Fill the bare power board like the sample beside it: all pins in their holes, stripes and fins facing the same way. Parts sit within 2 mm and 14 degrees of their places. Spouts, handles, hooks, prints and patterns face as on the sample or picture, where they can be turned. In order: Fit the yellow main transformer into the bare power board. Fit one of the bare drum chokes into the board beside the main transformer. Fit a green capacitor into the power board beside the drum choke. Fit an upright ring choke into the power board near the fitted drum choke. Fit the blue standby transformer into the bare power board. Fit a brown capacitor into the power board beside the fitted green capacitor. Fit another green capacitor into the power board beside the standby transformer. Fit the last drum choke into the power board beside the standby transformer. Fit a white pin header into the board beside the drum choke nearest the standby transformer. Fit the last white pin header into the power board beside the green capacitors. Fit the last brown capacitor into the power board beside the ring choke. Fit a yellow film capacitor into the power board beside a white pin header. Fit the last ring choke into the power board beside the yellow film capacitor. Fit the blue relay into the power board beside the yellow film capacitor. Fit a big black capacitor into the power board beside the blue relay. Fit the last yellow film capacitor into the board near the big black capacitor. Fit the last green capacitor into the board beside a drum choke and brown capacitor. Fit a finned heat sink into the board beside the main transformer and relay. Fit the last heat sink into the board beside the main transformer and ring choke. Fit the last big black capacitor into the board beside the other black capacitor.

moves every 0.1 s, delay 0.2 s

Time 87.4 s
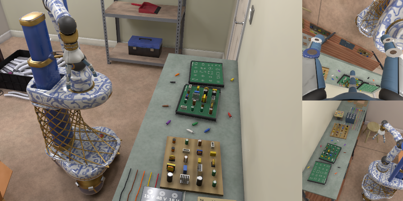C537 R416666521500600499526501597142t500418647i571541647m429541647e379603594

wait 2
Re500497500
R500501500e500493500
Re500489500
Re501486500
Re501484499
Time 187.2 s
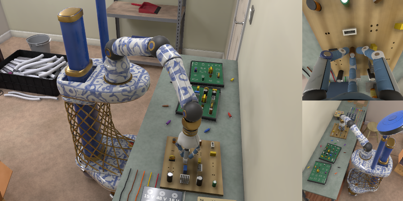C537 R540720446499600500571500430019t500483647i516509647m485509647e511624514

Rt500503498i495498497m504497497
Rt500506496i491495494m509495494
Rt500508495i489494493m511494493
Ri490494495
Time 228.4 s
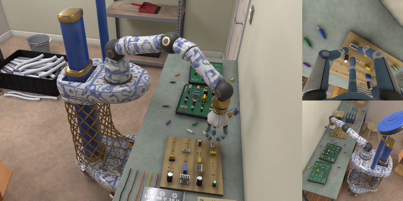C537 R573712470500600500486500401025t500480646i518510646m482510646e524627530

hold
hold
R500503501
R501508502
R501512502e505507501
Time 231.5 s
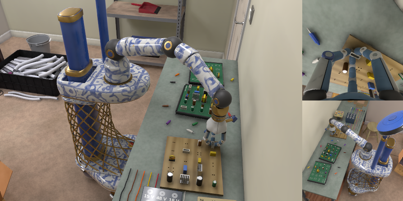C537 R574722470500600500485500401011t500486646i512506646m488506646e526633530

R500474503
R500473518
R501477535
R501484548
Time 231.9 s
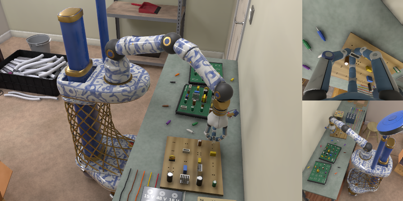C537 R574713471500600500485500401011t500486646i512506646m488506646e525628531

R501491553
R501495555
R502497556500500501500
R502498556
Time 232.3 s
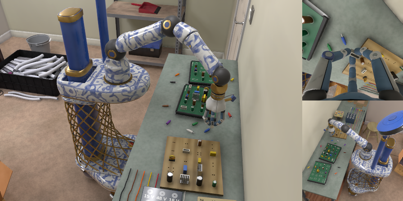C537 R574707488500600500485500401011t500486646i512506646m488506646e525614546

R502499556e496484538
R501499555
R501499555
R501499555
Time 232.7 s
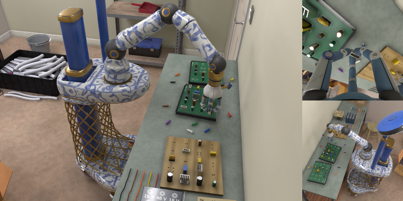C537 R575707512500600500485500401011t500486646i512506646m488506646e523606562

R502499556
R502499556
R502499555
R501499555
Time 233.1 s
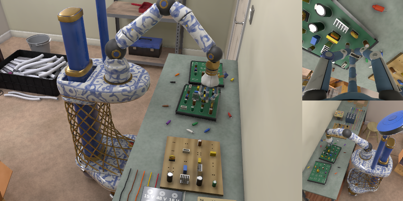C537 R576706538500600500485500401011t500486646i512506646m488506646e520600575

R501499556500501500500
R501499556
R502499556
R502499556e491503528
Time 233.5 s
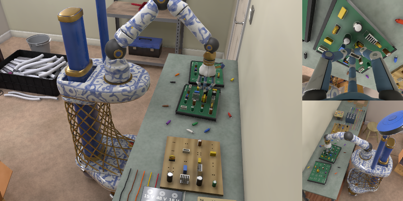C537 R576706561500600499485499401011t500486646i512506646m488506646e515598587

R502499555
R502499556
R501499555
R501499556
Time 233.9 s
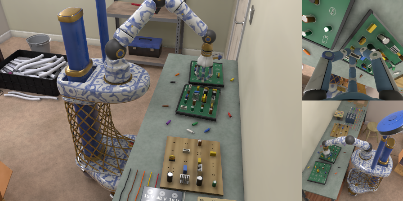C537 R577705585500600499484499401011t500486646i512506646m488506646e511598599

R502499555
R502499555
R502499555500500501500
R501499555
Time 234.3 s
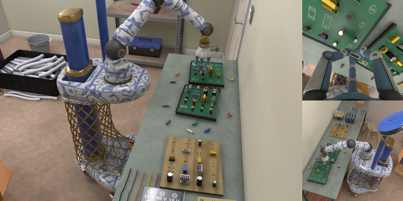C537 R578705608500600500484500401011t500486646i512506646m488506646e508601609

R501500556
R502501556
R502502555
R502504554
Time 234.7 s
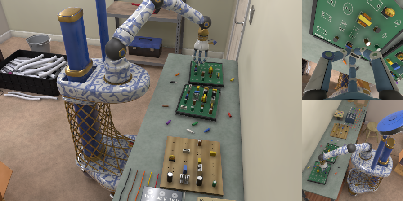C537 R578705632499600499484499401011t500486646i512506646m488506646e507607618

R501507551
R501514540e503528517
R501520527e503525513
R501522513e503517507
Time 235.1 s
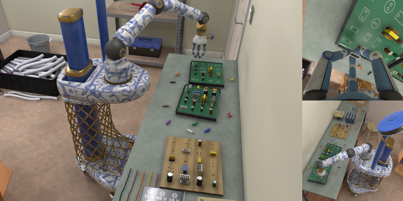C537 R579707654498600499484499401011t500486646i512506646m488506646e508617625

R500519504
R500513500
R500508499
R500504499
